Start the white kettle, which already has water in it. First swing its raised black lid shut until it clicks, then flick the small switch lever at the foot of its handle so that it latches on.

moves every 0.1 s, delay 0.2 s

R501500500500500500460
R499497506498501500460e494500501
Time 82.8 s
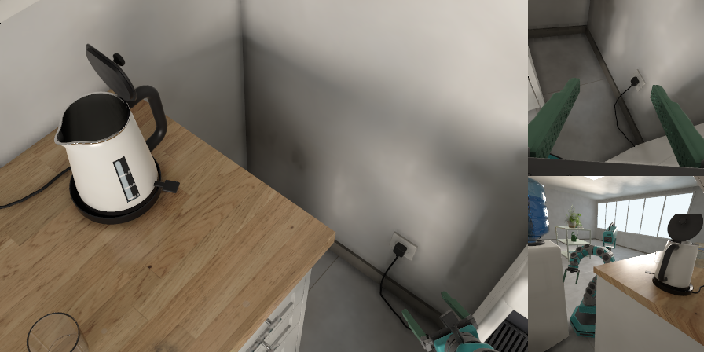C554 R588784370482556581591479535080e543732309

R498491514496504500460e487499504
R496484521494505499500e481499517
R496479528493506499460
R495477533493507499460
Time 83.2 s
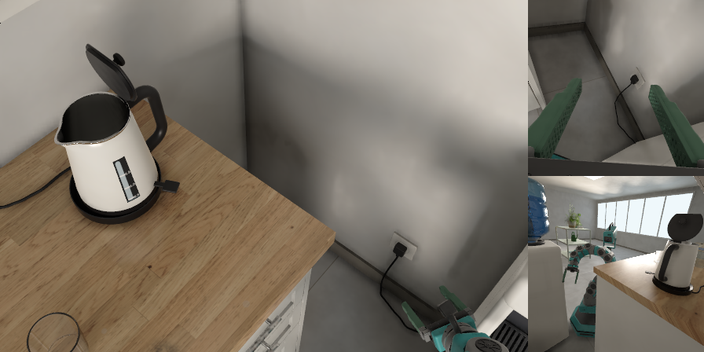C554 R587781375486561578593480532067e538731313

R493475536493507500460e484501526
R492471539493506500460e493494508
R491469540495503500460e503488499
R489468540498501501500e510486500
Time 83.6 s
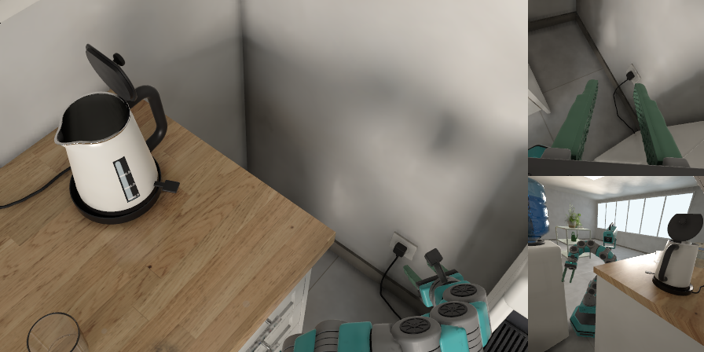C554 R583769391494571570595483526031e532730325

R486467539500499501500e512487505
R485466538502496501500e517486503
R482464537505493501500e523484499
R480463534508490503500e526486500
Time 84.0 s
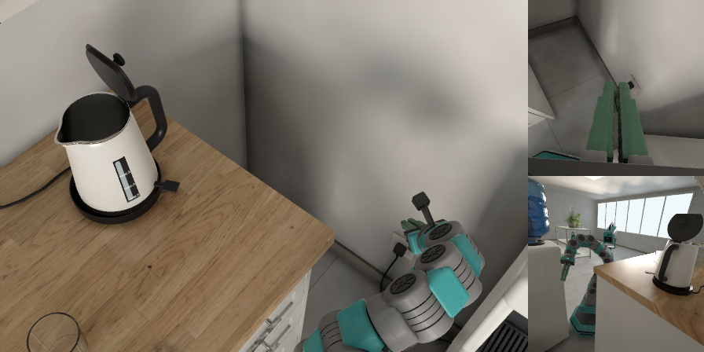C554 R576755408491574567595485528000e538724327

R477465528510487504500
R477467523511485504500
R476470517512485505500
R477474512512485506500
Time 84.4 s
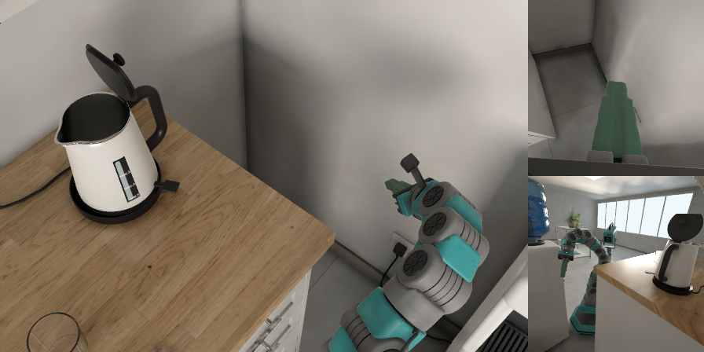C554 R566740421475565572589485544000e549719327

R475475508511485507500
R474476506510486507500
R473478504510486507500
R471478502510486508500e513500502
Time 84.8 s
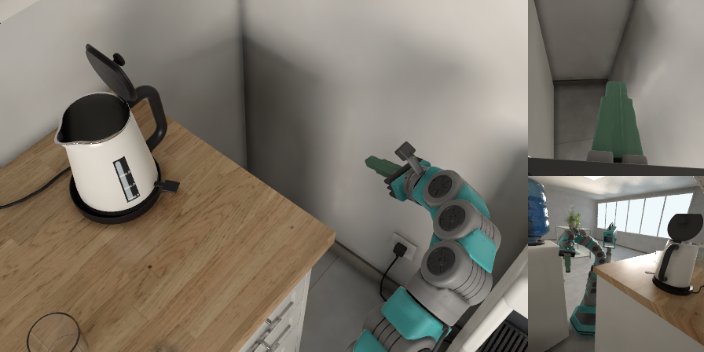C554 R552728426451548573577484562000e557717326

R469478500509486509500e511501503
R467478498508486509500e510501504
R464478495508486510500e507502504
R461478494508486510500
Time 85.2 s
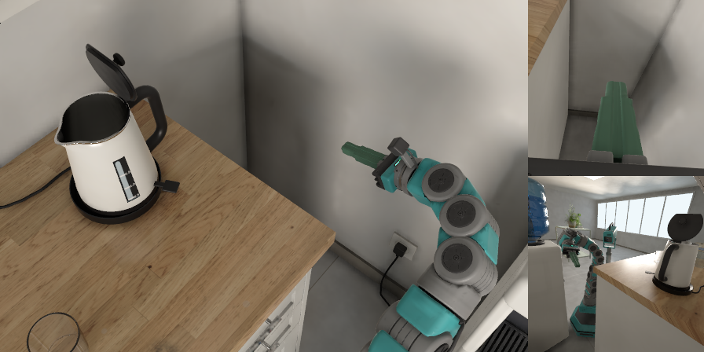C554 R539720426433533567566484574000e562717328

R457477492507486510500
R454476490506487511500
R453475489505488511500
R453476488505490510500e487503504
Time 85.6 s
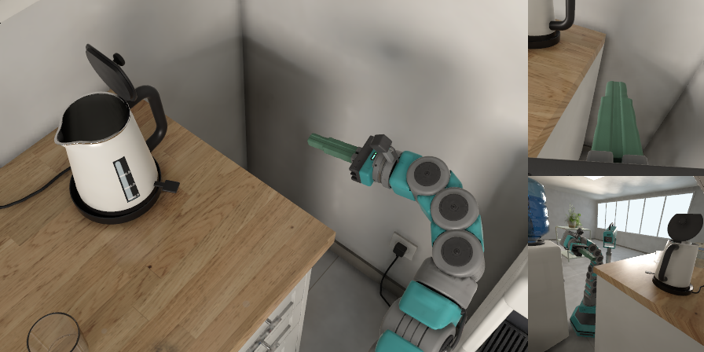C554 R520710422417515553551485585000e563718330

R453477486504491509500e482503502
R452478485503492508500e482502501
R453478486503493507500e481502500
R454478486503495507500e480502498
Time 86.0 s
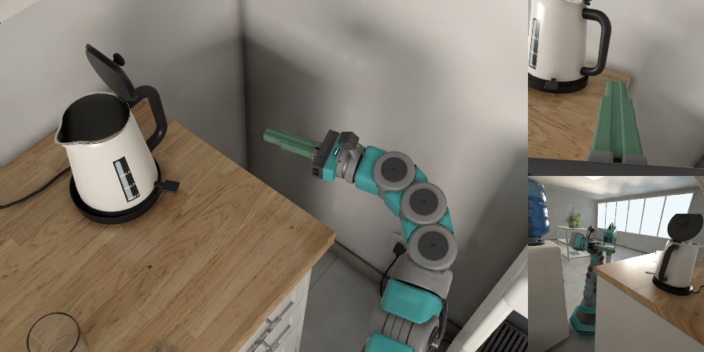C554 R498700416409501541540486590000e556719331

R455480485502496506500e479502497
R458481486501497505500e479502497
R467485489501498504500e483502498
R477490492
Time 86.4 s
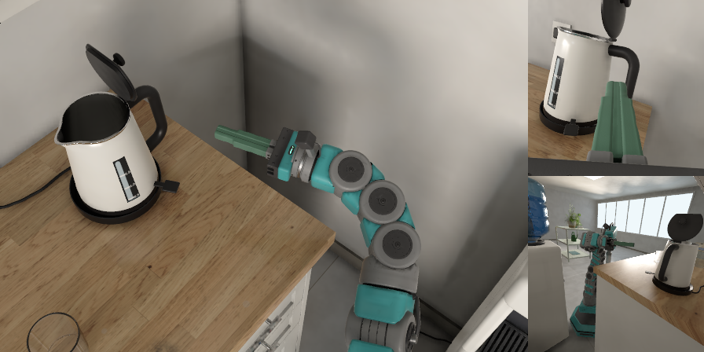C554 R477691410406493535535487593000e547720330

R490494496500500502500
hold
R501499499
hold
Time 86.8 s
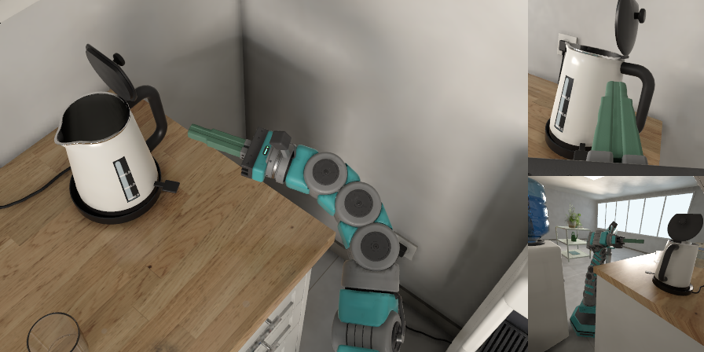C554 R471688408406490534535488593000e544720329

hold
hold
R502499500
R503499500
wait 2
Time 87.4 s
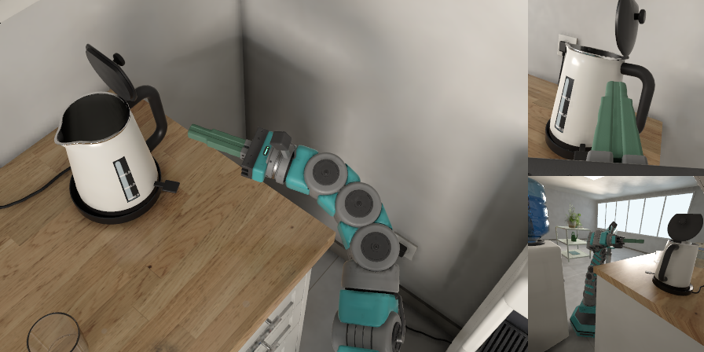C554 R471688408406490534535488593000e544720330

R501499499
R501496499
R501491500e499491501
R501484500e498483500
R501477499e499478500
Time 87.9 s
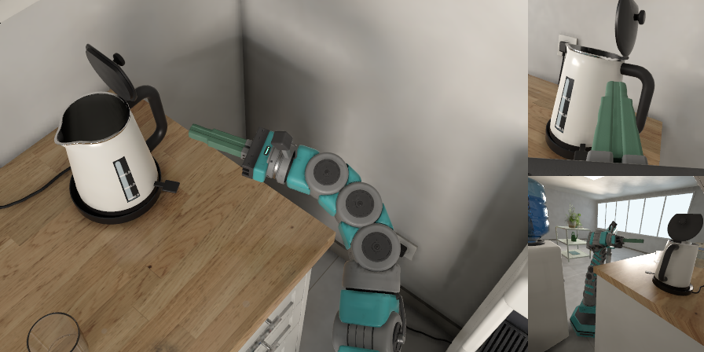C554 R471687408406490534535488593000e544719330

R501473499e501477502
R501474500e501478502
R501478500e500479501
R501480500e500480500
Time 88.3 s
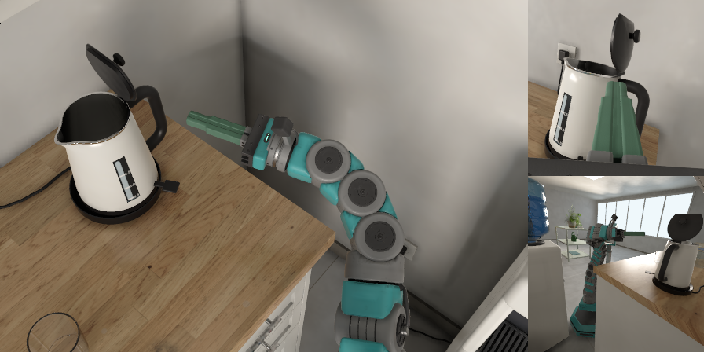C554 R471677408406490534535488593000e545709330

R501481499e499481500
R501481499e499481500
R501482499e499481499
R502488500e497483498
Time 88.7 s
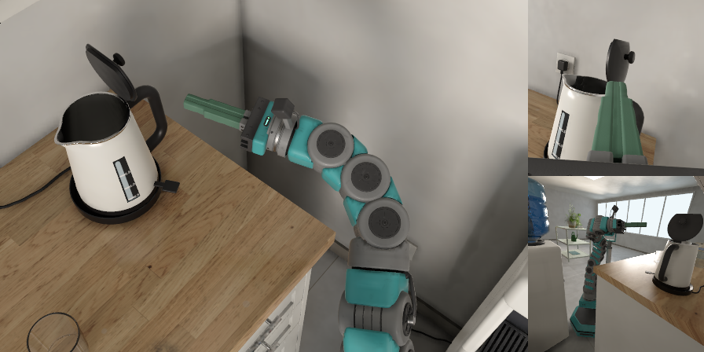C554 R471668408406490534535488593000e545700330

R501495500
hold
hold
hold
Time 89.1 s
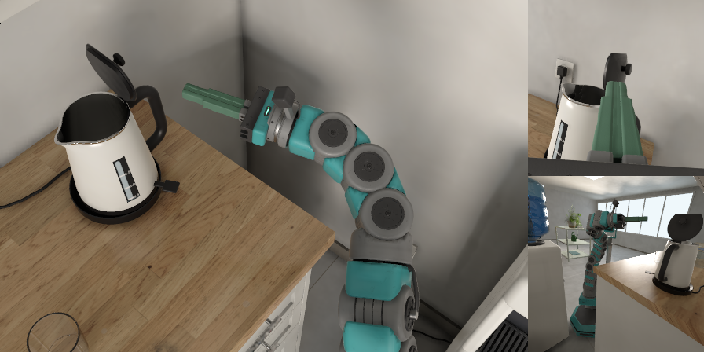C554 R471664408406490534535488593000e544696329

hold
R493498506500499500500
R482497514500498500500
R471497522500497500500
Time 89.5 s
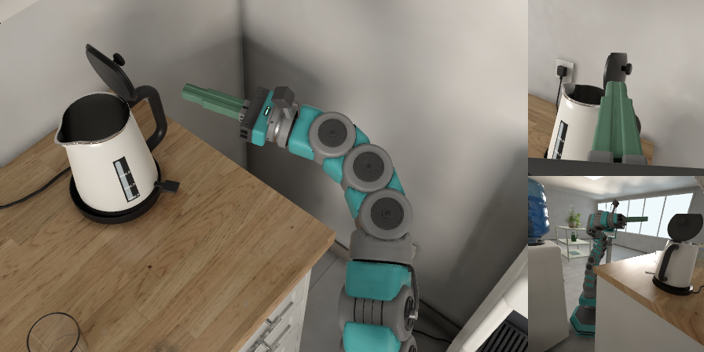C554 R471664408406490534535488593000e544696331

R465496527500496500500
R464496524500497501500
R466498514500497501500
R470498498
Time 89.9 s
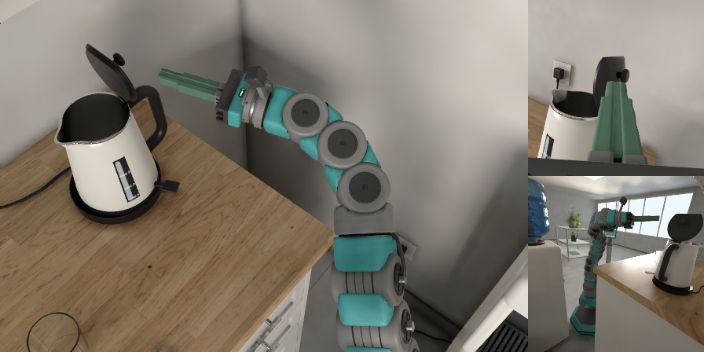C554 R457663419405492529530488595000e541699350

R475500485
R477505477500499499500
R478510476499498496500
R479518476498496493500
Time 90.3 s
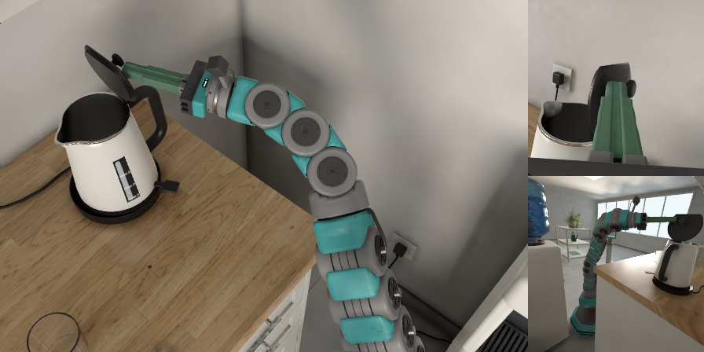C554 R443663416404491526527488595000e535701351

R481525477498494490500
R486527483498494489500
R492525489498495491500
R496519493499496495500
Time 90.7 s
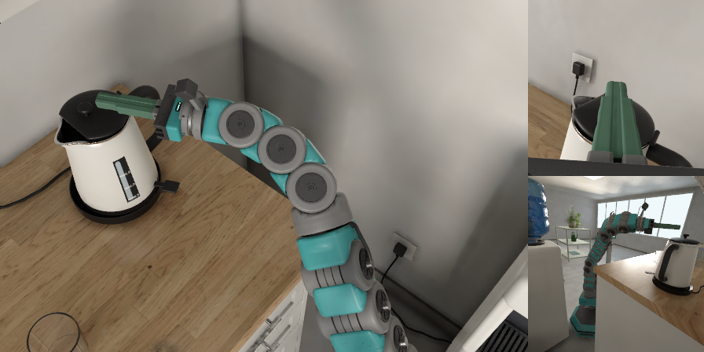C554 R434673406402504520519487597000e531701349

R498513495500498497500
R500507498e495505498
R500506501e497505500
Re500503503
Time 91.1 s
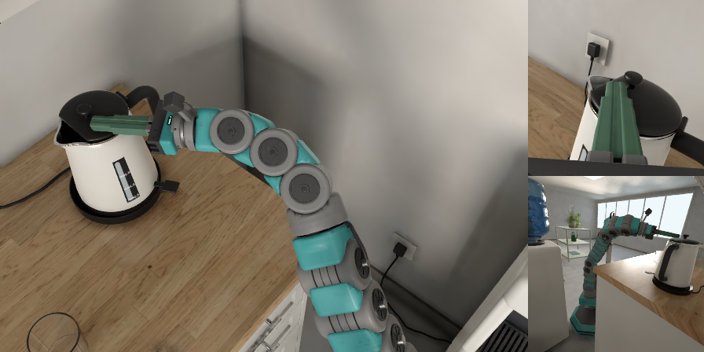C554 R432679403402510516514487598000e530702348

hold
hold
R507496496500500501500
R515489491
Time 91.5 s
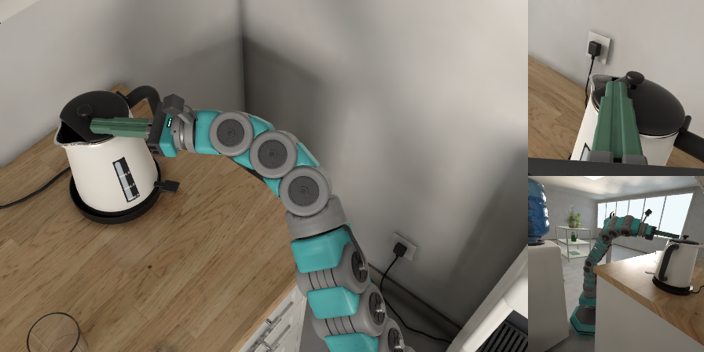C554 R432680403402510516514487598000e530703348

R531489485499502497500
R544497484497504491500
R547508485495505487500
R545516491495506484500
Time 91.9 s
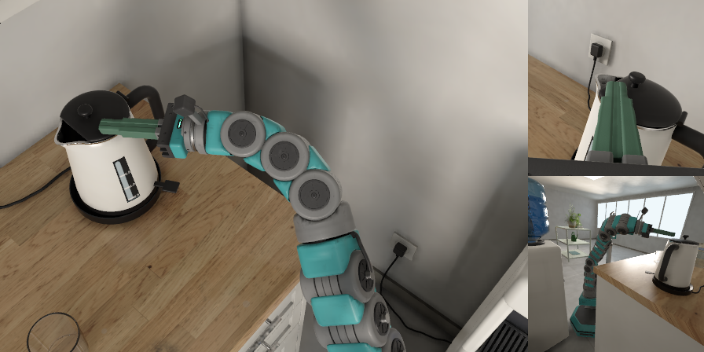C554 R444678398403515518517489598000e535698338

R534523497494506483500
R523529504493507483500
R512534510493507483500
R504538512493507484500
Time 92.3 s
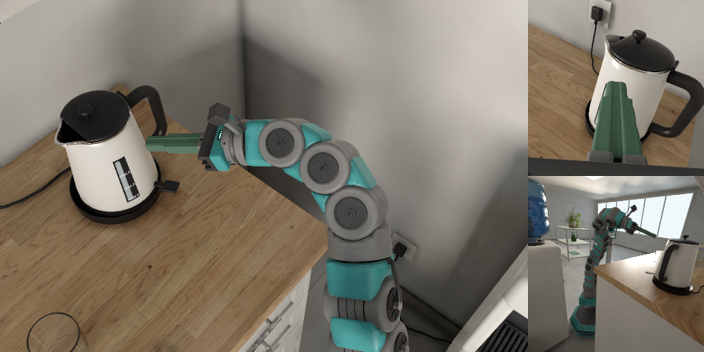C554 R458685396410536524523492597000e539694332

R501538515493507484500
R500537514492507485500
R500531510493506488500
R500523507495504491500
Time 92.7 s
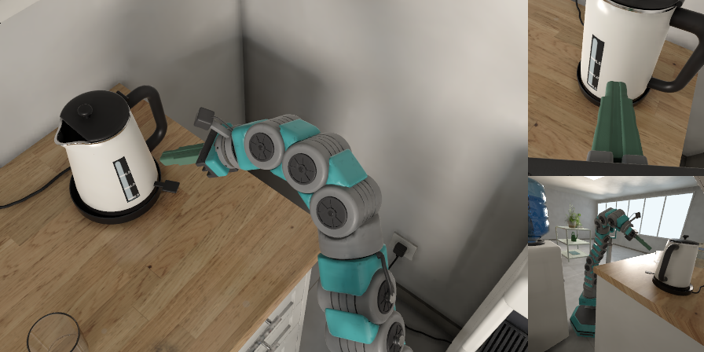C554 R459702402425560529532495595000e537696341

R500520506496503493500
R500519506497503494500e500507519
R499517502498502496500e488503494
R499516500
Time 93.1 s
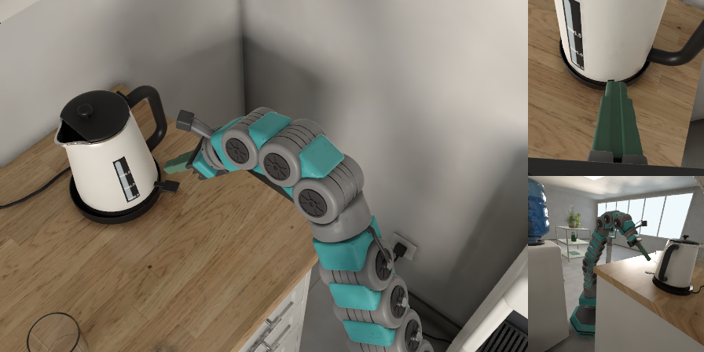C554 R459714406436571529539498592000e538699352

R500514500
R500514501500501499500
R500515500
R500515500
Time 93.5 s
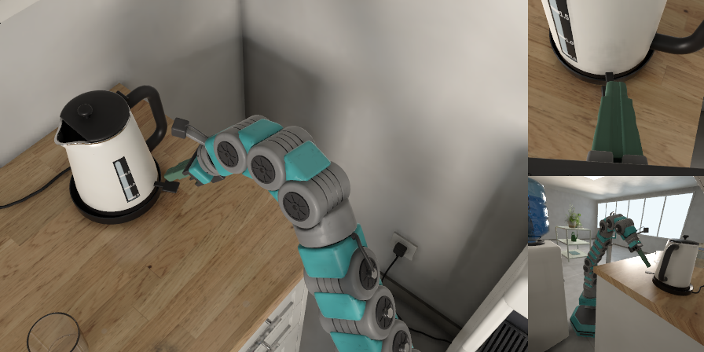C554 R458721407438573528539498592000e531700343

R500513499
R501510500
R501506499
hold
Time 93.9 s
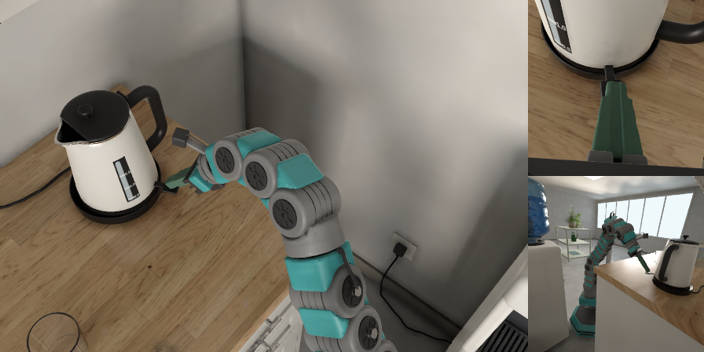C554 R457727407439574529540498592000e526702338

hold
R502500500
R503491499
R506480498499500500525
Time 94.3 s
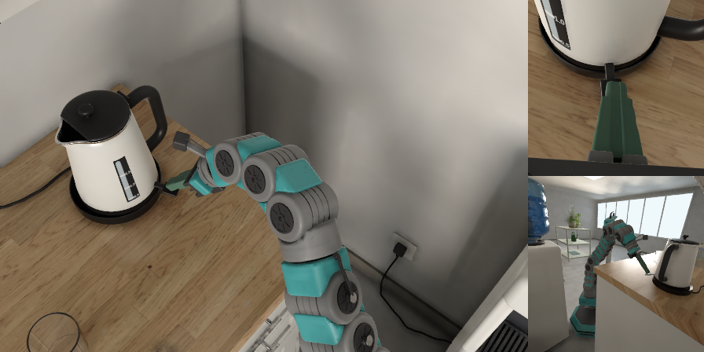C554 R457728407439573529540497592000e526702338

R516470495
R527464491500500501540
R535465487501500502540
R539469485502500504540
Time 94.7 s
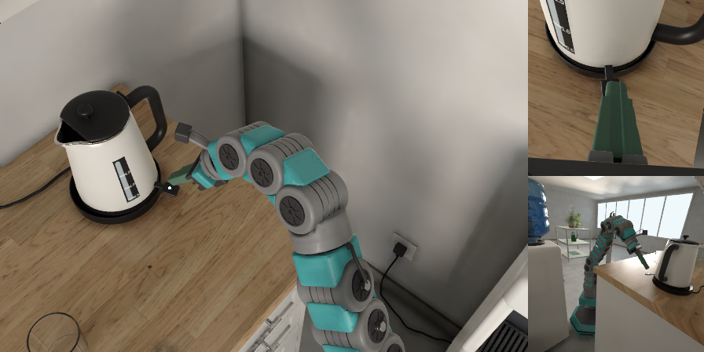C554 R462718405439574529540498592004e535697342

R539469484503500506540
R537471485503500507540
R530478488502500505540
R522485492502499504536
